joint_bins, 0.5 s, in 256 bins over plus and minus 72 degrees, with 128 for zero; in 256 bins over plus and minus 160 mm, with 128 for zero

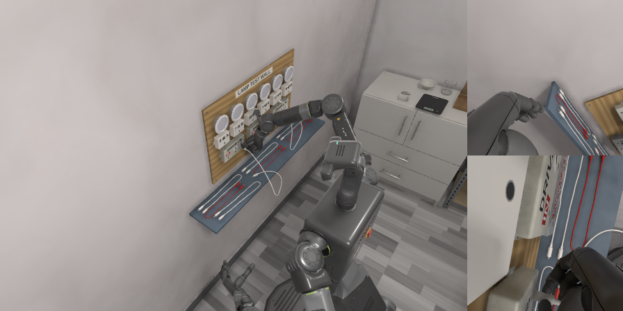R joints -53 145 38 87 121 -41 148, 607 -202 1066, 52 68 -51, -6 -57 -82, 1, tips 16 34 106, 19 54 107, 7 46 63, -10 43 56, -22 42 51. L joints -64 32 43 136 125 -34 24, 244 287 1009, 36 -93 -6, -87 -36 32, 96, tips 15 12 123, 21 -106 124, 4 -106 125, -13 -107 122, -28 -104 102. Torso joints 330. Base. Camera -174 730 2149, 49 -54 -68, -77 -64 -5

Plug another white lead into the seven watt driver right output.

128 128 128 128 128 128 128 11 125 112 135 124 146 143 128 128 128 128 128 128 128 128 128 128 128 128 128 128 128 128 255 128 128 128 128 128 128 128 128 128 128 128 128 128 128 128 128 128 128 128
